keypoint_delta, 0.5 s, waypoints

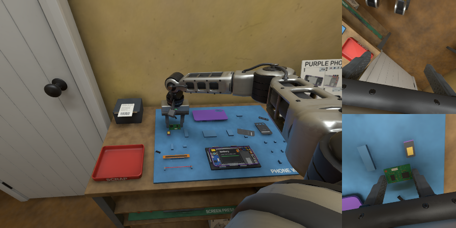R 16 455 479, 0 100 0, -100 0 -6, 52. L -272 172 42, 0 100 0, -82 0 -57, 110. Base. Head -35 39. Camera 477, 0 64 77, 100 0 0

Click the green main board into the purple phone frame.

R455500495504500500496500500 L500500500499501499499501499 B500500500 E501500
